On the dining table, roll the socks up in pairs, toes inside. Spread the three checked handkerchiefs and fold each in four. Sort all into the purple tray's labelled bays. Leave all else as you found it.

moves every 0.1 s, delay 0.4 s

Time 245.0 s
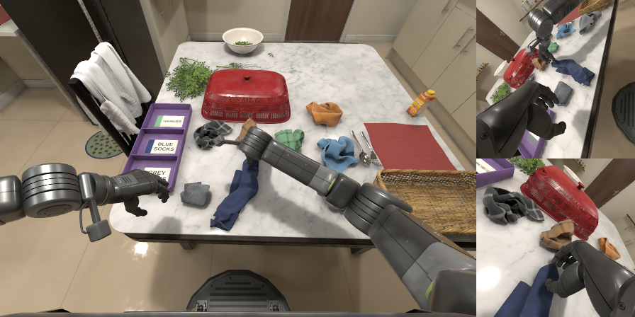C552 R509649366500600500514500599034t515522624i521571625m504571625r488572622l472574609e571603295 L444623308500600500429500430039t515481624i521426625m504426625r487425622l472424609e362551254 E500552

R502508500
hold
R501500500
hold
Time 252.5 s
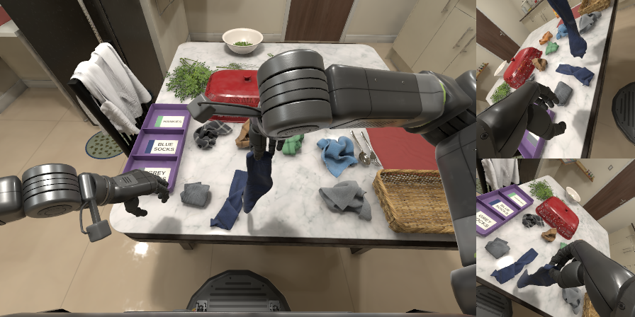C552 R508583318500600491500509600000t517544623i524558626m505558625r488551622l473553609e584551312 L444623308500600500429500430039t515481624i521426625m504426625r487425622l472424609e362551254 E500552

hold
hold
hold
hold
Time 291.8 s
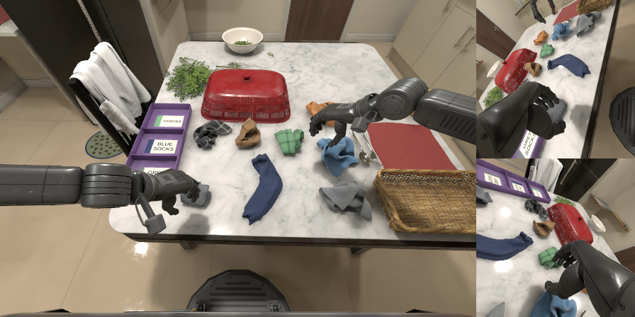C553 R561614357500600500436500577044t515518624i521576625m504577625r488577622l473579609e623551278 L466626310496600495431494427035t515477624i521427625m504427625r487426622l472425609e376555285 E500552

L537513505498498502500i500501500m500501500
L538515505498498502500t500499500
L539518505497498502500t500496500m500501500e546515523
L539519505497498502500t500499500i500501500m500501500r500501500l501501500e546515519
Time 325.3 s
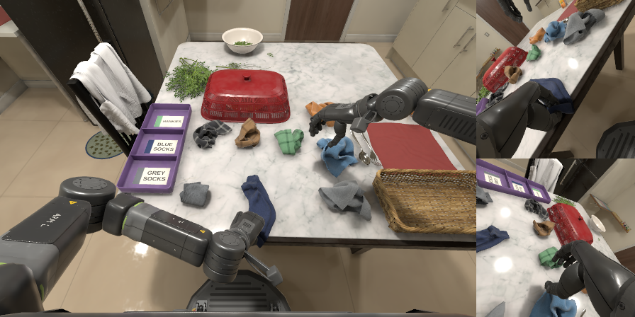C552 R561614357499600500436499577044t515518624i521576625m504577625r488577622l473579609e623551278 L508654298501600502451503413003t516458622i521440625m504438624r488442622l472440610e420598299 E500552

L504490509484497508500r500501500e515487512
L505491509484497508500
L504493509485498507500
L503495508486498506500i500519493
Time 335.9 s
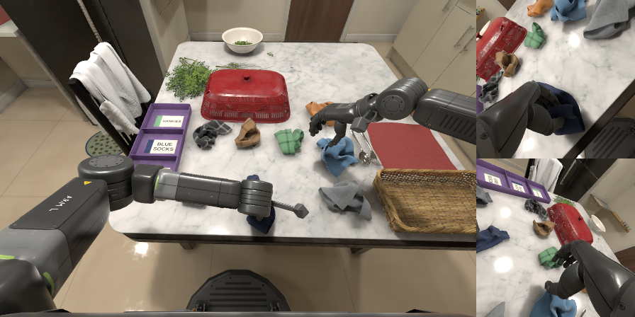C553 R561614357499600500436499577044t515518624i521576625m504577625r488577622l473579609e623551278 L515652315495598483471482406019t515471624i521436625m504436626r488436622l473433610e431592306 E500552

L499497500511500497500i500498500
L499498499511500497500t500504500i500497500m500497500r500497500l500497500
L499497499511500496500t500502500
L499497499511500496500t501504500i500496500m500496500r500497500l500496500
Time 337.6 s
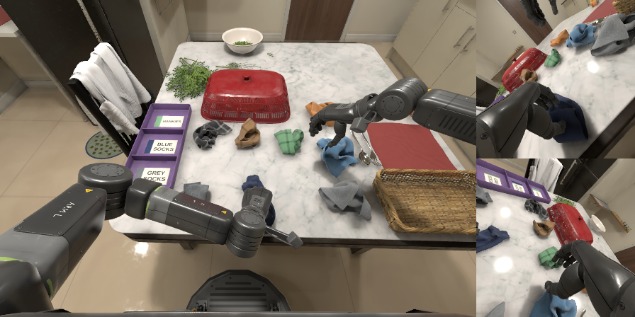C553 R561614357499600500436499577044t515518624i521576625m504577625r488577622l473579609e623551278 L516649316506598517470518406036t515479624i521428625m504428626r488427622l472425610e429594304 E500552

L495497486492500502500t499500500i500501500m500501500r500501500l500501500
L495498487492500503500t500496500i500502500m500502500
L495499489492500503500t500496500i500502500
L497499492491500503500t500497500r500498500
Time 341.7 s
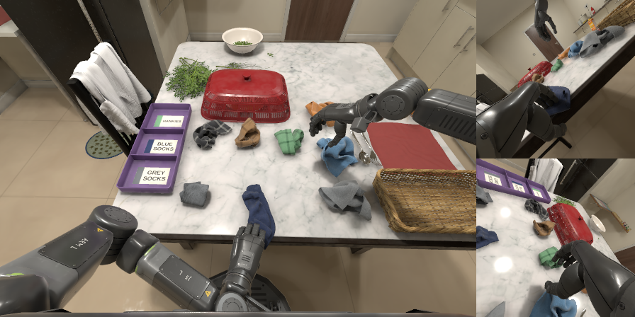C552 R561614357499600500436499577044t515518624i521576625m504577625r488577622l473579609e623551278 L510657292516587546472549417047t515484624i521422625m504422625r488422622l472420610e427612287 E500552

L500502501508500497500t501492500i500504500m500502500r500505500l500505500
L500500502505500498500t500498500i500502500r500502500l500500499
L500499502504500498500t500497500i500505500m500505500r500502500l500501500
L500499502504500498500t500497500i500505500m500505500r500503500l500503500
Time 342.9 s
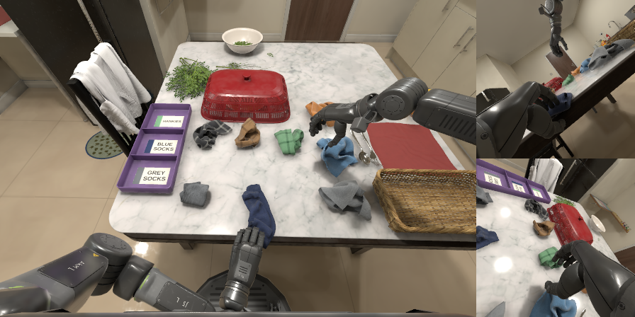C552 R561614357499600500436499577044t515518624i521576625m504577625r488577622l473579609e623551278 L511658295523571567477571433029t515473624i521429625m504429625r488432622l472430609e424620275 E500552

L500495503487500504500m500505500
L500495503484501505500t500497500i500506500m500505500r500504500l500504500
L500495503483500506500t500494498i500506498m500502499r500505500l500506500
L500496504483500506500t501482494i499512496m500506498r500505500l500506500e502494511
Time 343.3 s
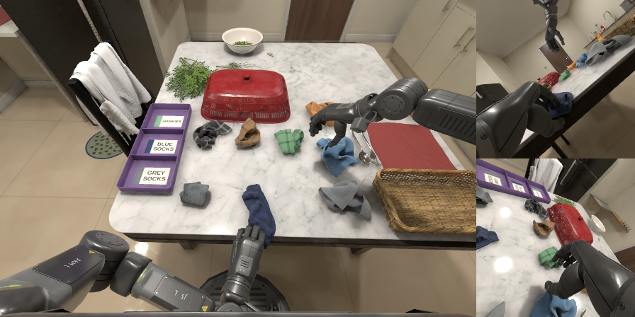C552 R561614357499600500436499577044t515518624i521576625m504577625r488577622l473579609e623551278 L511657295520579558474561425023t515471624i521433626m504433625r488435622l473433609e422619276 E500552

L500496504483500506500t503474489i499516494m500508497r500504500e503493513
L500496504482500506500t503475489i499515495m500508497
L501497504482500506500
L500498503486500505500i499515494m500506498r500501500l500501500
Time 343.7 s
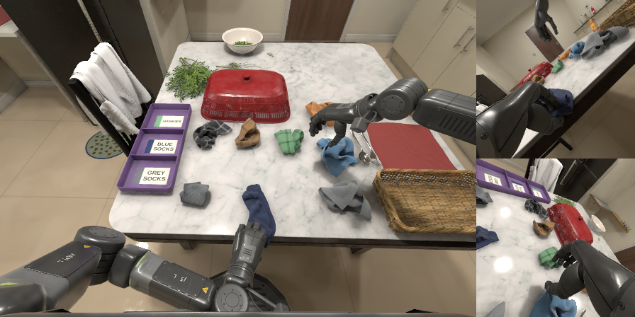C552 R561614357499600500436499577044t515518624i521576625m504577625r488577622l473579609e623551278 L511655296514590541471543415014t516466623i521438625m504436625r488440622l472438609e421617278 E500552

Lt502480491i500515495r500502500
L499500500t502482492i500514495l500502500
Lt502484493i500513496m501504499r500502500
Lt501487495i499512496
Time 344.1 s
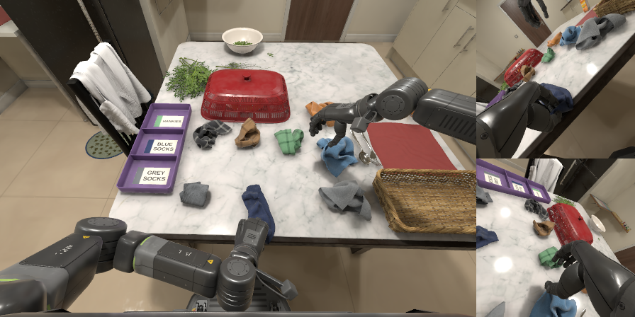C552 R561614357499600500436499577044t515518624i521576625m504577625r488577622l473579609e623551278 L512654297506598516468517407002t516458622i520440625m504440624r488443622l472441609e423614283 E500552

Lt501489496i499511497m500503499l500501500
L500500500t501487495i499512497m500504499
L500499501499500500500t501483493i500514496m500505499r500501500
L500499502498500500500t502479490i500516494m500506498l500501500
L500498502497500501500t503475488i499518493m500507497r500502500l501502500
L500496503497500501500t503474487m501507497
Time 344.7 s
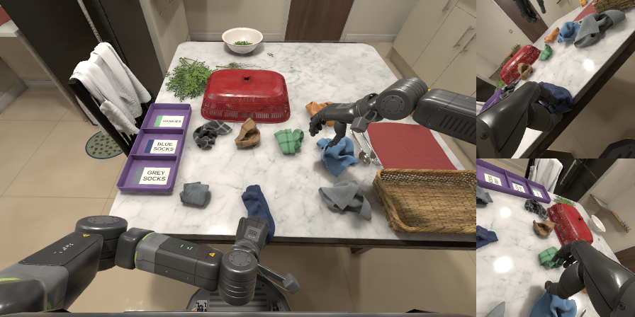C552 R561614357499600500436499577044t515518624i521576625m504577625r488577622l473579609e623551278 L512654297505599515468516407003t516459622i521441625m504441624r488445622l472443609e423614283 E500552

L501494505493499502500m501507497
L501492507489498503500t502474487i499519492m501507497l500501500e508494510
L502491508487498504500r500501500
L502490508486498505500t502474487
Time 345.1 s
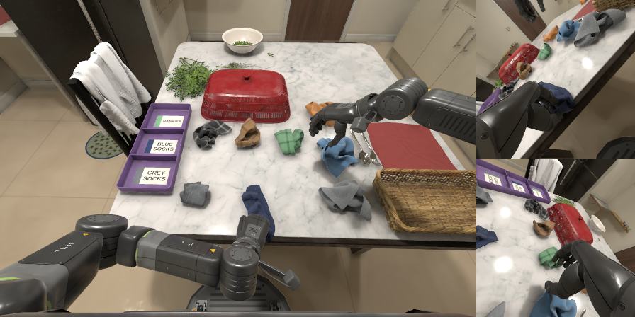C552 R561614357499600500436499577044t515518624i521576625m504577625r488577622l473579609e623551278 L512653297504599511468512406001t517459623i521441626m504443624r488447622l473445609e424614284 E500552

L502491508485497505500
L501492509485496504500t502474487m500508497
L501493509485496504500
L501493510485496504500
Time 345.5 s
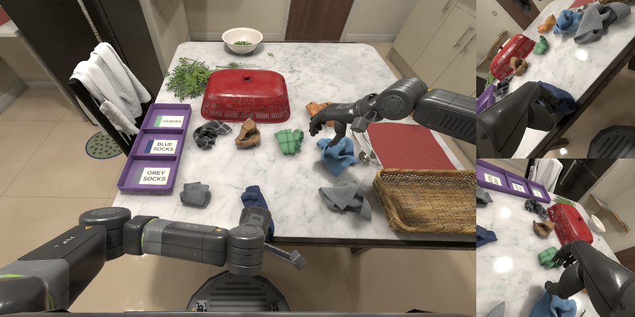C553 R561614357499600500436499577044t515518624i521576625m504577625r488577622l473579609e623551278 L513650300498600494470494405001t517458623i523441626m505443624r488448622l473446609e428611288 E500552

L502495511484496504500t502473487i497520492l500501500
L501497512484496504500e513492510
L500498513485494503500r500501500e510488513
L499499515485492502500t502473486m500508496l500501500e507486515
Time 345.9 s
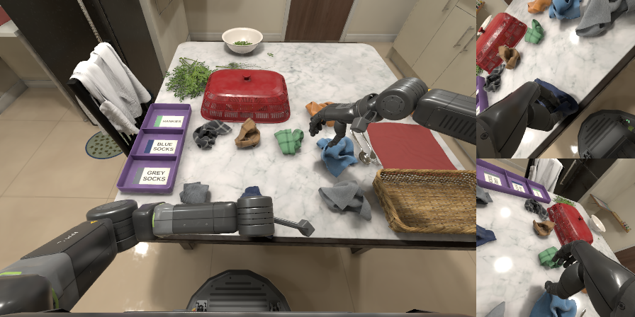C553 R561614357499600500436499577044t515518624i521576625m504577625r488577622l473579609e623551278 L513647303493596472476471407000t517458623i523441626m504444625r488448622l473446609e433610291 E500552

L499501516485490502500i495520492e507485515
L499501515485490502500e506484515
L499501513489491501500r500501500e503484513
L498501512493491500500i502522491e500487511
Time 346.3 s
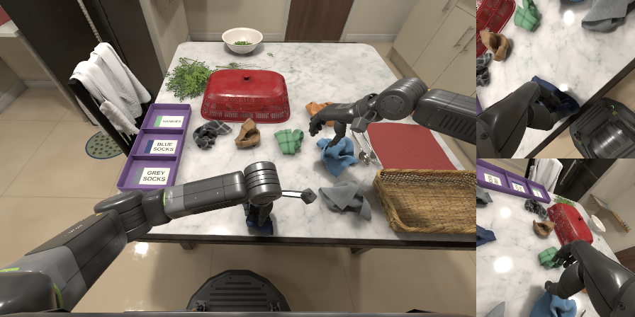C553 R561614357499600500436499577044t515518624i521576625m504577625r488577622l473579609e623551278 L514646307491588453484452413000t517458623i524442626m504444625r488449622l473447609e436607294 E500552

L497502511495491500500e500492506
L497503511496492500500
L498503509499493500500i491517493m501508497
L498503507501493500500t503475487
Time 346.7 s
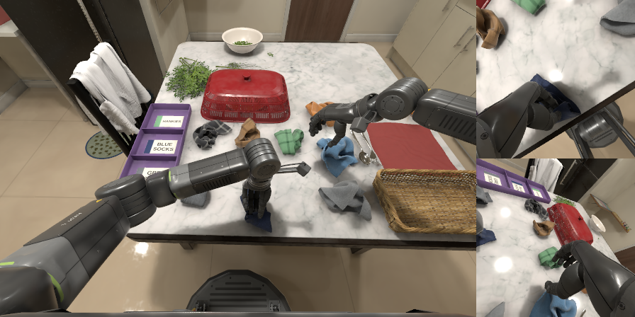C553 R561614357499600500436499577044t515518624i521576625m504577625r488577622l473579609e623551278 L514647312497577437496437423000t515457623i518441626m503444624r488450622l472448609e438601300 E500552

L497502505502494500500l500501500
L497502504503494500500i493518492
L498501502r500501500
hold
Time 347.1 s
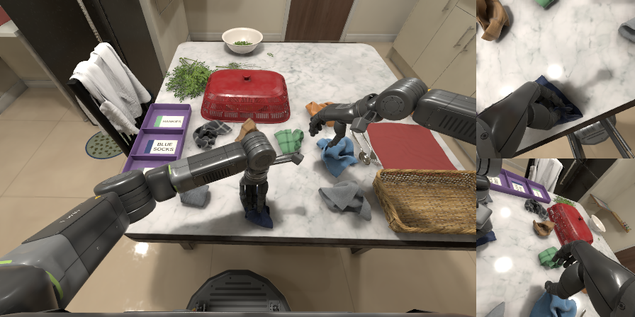C553 R561614357499600500436499577044t515518624i521576625m504577625r488577622l473579609e623551278 L514648316504575434505434425000t515455622i527445626m503444625r488450622l472448609e438599301 E500552

Li499521491m502512495
Lt509476488
hold
hold
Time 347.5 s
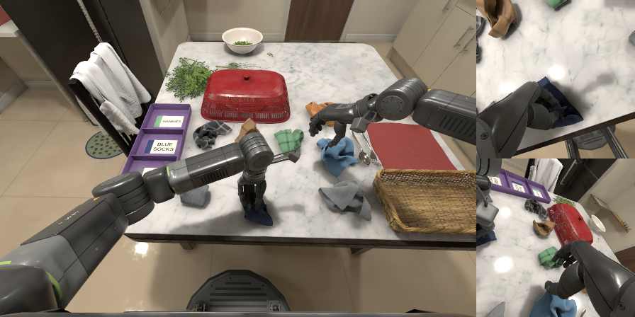C553 R561614357499600500436499577044t515518624i521576625m504577625r488577622l473579609e623551278 L513649318509577436510436424000t510454621i520443626m503441626r488450622l472449609e437600301 E500552

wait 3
L498500501503500500500t507479490i495516493
L497501502507500501500t505491496i495509496m500508496r500496500l500497500
L497501502509500501500t504505502i496501499m500503498r500493500l500494500
L497501501509500501500t503510503i497499499m500502498r500493500l500493500
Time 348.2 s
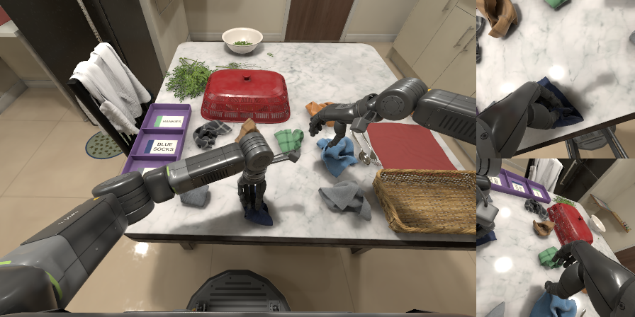C553 R561614357499600500436499577044t515518624i521576625m504577625r488577622l473579609e623551278 L513649318508577436510436424000t512453621i525446626m504441627r488451622l472449609e437600301 E500552

L498500500513500502500t505513503i498496499m501499498r500493500l500495500
L499500498517500502500i498498499m501500499r500497500l500496500
L500499497518500502500t503509500i499495500m500497500r500495500l500495500
L500499497519500503500t500503500r500497500
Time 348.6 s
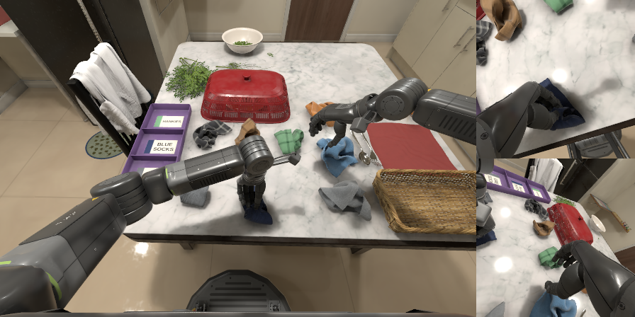C553 R561614357499600500436499577044t515518624i521576625m504577625r488577622l473579609e623551278 L513650319508581442511442419000t511455622i523444626m503441627r488447622l472446609e436600301 E500552

L499499497519500503500t499502500i501496501m500496501r500496500l500495500
L499499496519500503500i501497500m500496500r500496500l500496500e502500501
L499499497517500502500t499502500i500497500m500496500r500496500l500496500
L500498498515500502500t500501500m500498500r500498500l500498500
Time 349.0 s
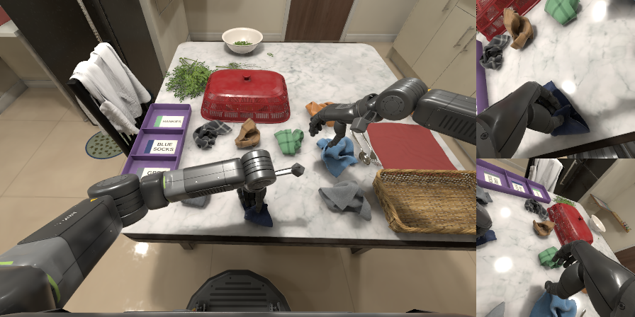C553 R561614357499600500436499577044t515518624i521576625m504577625r488577622l473579609e623551278 L512651320505592461512461409012t516468625i520441625m504441625r488441622l472439609e434600300 E500552

L500499499514500502500t500504499i500496500m500496500r500497500l500497500
L500499499513500502500i500498500m500498500r500498500
L499499499513500502500t500506500i500496500m500496500r500496500l500496500
L499498499514500501500t500505500m500497500
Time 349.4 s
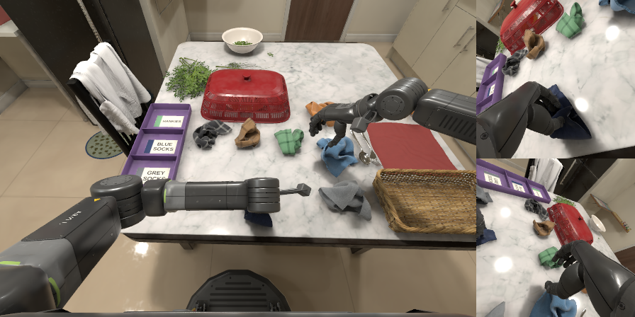C553 R561614357499600500436499577044t515518624i521576625m504577625r488577622l473579609e623551278 L512650320501599489513489401020t515471625i521436625m504436625r488435622l472433609e435601300 E500552

L499498498514500502500t500506500i500496500m500496500r500496500l500496500
L499498498514500502500t499505500m500497500l500497500e508500500
L499497498514500502500t499505500i500497500m500497500r500497500l500497500
L500497498513500502500
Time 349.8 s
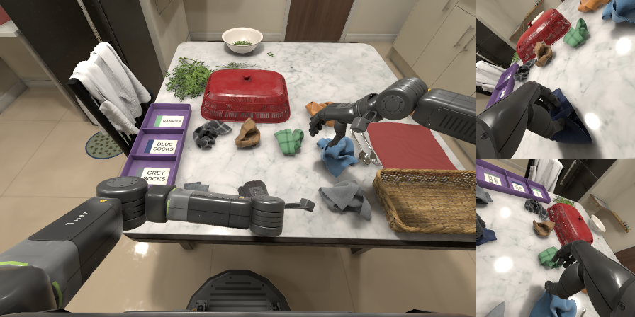C553 R561614357499600500436499577044t515518624i521576625m504577625r488577622l473579609e623551278 L512650321499600506513506401027t515475624i521433625m504433625r488432622l472430609e437601300 E500552

L499498498509500501500
L499499499
Lt500501501
Lt500500501
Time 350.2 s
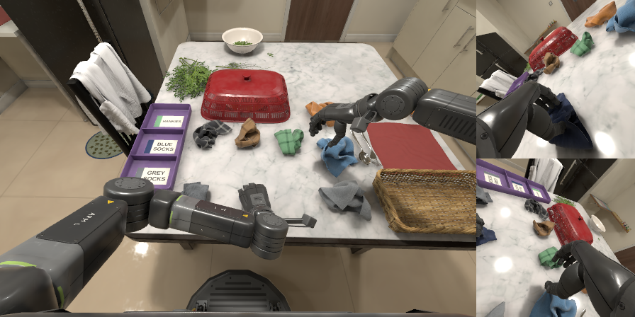C553 R561614357499600500436499577044t515518624i521576625m504577625r488577622l473579609e623551278 L512649321497597526513526404037t515480624i521429625m504428625r488428622l472426609e439602299 E500552

hold
L499497499498500500500t500499500
L499492499495500500500t500499500
L499489499494499499500l500499500
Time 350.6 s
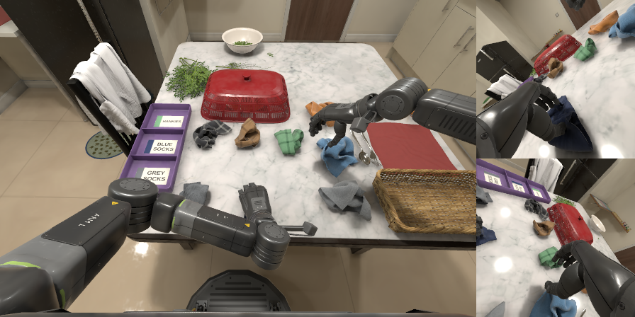C553 R561614357499600500436499577044t515518624i521576625m504577625r488577622l473579609e623551278 L512649321496594533513533407039t515482624i521427625m504427625r488427622l472425609e440602299 E500552

L499489498493499499500t500499500
L499492495492502499500t500498500l500501500
L500494492492507500500l500501500e493493505
L502495488492510500500t500497500i500501500m500501500r500505500l500505500e492493506
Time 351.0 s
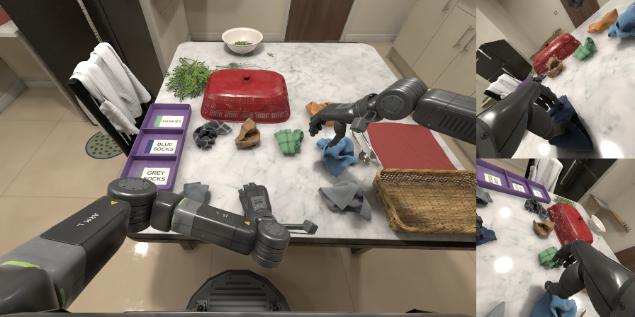C553 R561614357499600500436499577044t515518624i521576625m504577625r488577622l473579609e623551278 L512648321496595530513530406038t515481625i521427625m504427625r488427622l472425609e440602299 E500552

L503496484491511500500t501493499i500504500m500502500r500506500l500506500e493495504
L503497483491511499500t500497500i500501500m500501500r500503500l500503500
L502497485491512499500t500493499i500503500m500502500r500503500l500503500
L501498489490509500500t500496499r500501500l500501500
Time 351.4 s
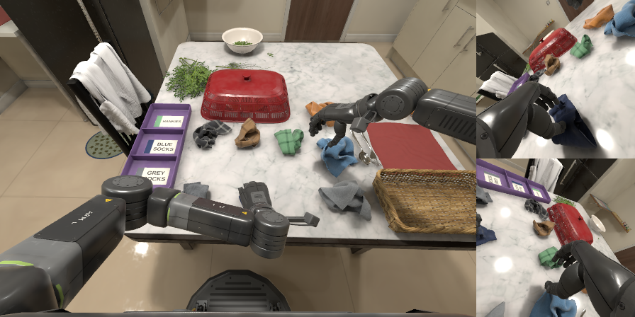C553 R561614357499600500436499577044t515518624i521576625m504577625r488577622l473579609e623551278 L512645319497598520510520402037t515479625i521427625m504427625r488427622l472425609e438600300 E500552

L500500493489505500500t500500499i500501500m500501500r500499500l500499500
L500503496488501501500t500506501i500497500m500498500r500495500l500494500
L500505497487500501500t500508501i500496500m500497500r500494500
L500506498487500501500t500507501i500496500m500496500r500495500l501495500
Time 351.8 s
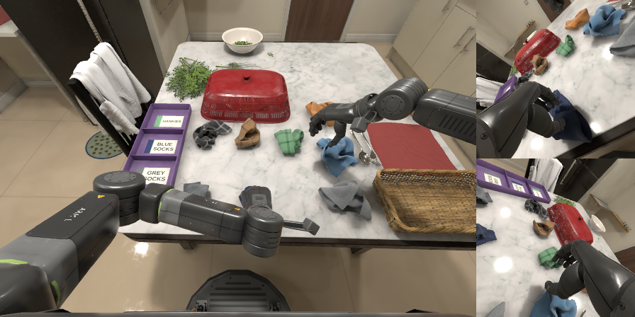C553 R561614357499600500436499577044t515518624i521576625m504577625r488577622l473579609e623551278 L514644312500600507494507400029t515474624i521430625m504429625r488432622l472430609e434599301 E500552

L499508499488500501500
L498510499488500501500t500503500i500497500m500498500r500497500l500497500e500499500
L498512500487500501500i500498500
L499510501490500501500m500499500
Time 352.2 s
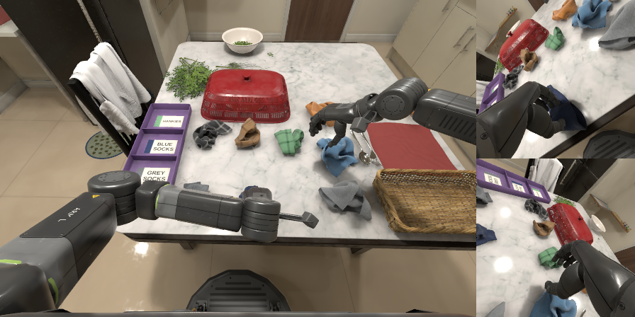C553 R561614357499600500436499577044t515518624i521576625m504577625r488577622l473579609e623551278 L514645310499600490490490401033t515477624i521429625m504428625r488429622l472426610e433599301 E500552

L499505500
hold
hold
L499498497t500501500i500499500m500499500l500499500
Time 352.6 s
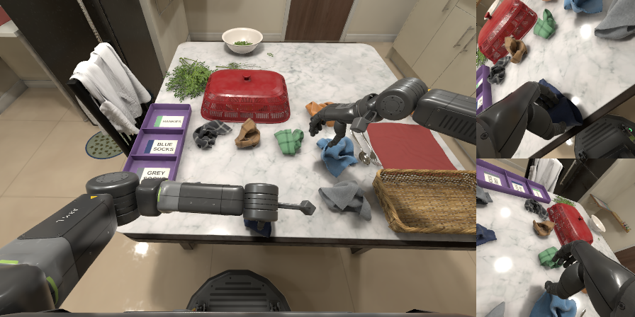C552 R561614357499600500436499577044t515518624i521576625m504577625r488577622l473579609e623551278 L514649309497596473490473404041t515481624i521425625m504425625r488425622l472423610e433599301 E500552

L499498496t500503500i500498500m500497500r500498500l500497500
L499498496t500506500i500494500m500493500r500494500l500494500
L498498496499500500500t500502500i500498500m500498500r500498500l500498500
L498499496t500506500i500494500m500494500r500494500l500495500
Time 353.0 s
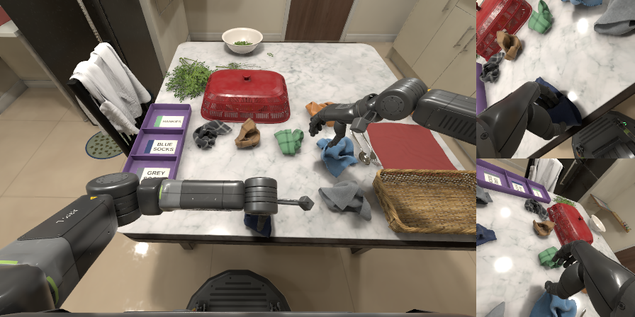C553 R561614357499600500436499577044t515518624i521576625m504577625r488577622l473579609e623551278 L514651309496595468490468406041t515481624i521425625m504425625r487424622l472422610e433599301 E500552

L499499495501500500500t500502500i500498500m500498500r500498500l500498500
L499501494507500499500t500506500i500495500m500495500r500495500l500495500
L499502493513500499500t500502500i500498500m500498500r500498500l501499500
L498504494516500498500t500504500i500496500m500496500r500496500l501497499
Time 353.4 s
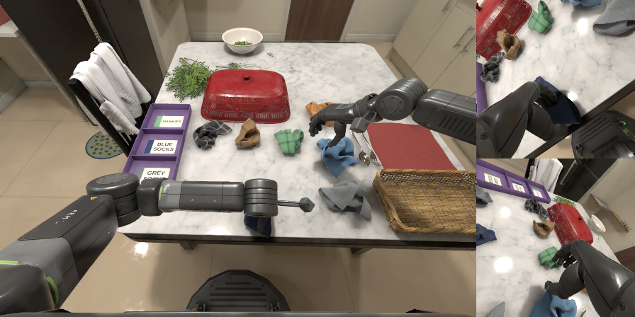C553 R561614357499600500436499577044t515518624i521576625m504577625r488577622l473579609e623551278 L513650308496595468490468406050t515485624i521421625m504420625r487420622l472418610e433600301 E500552

L499504494516500498500t500501500i500498500m500498500r500498500l500499499
L499503496516504497500t500501500i500499500l500499500e498502499
L499503497517508497500t500499500r500502500l500502500e495498501
L499502498517511497500t500494500i500503500m500501500r500506500l500506500
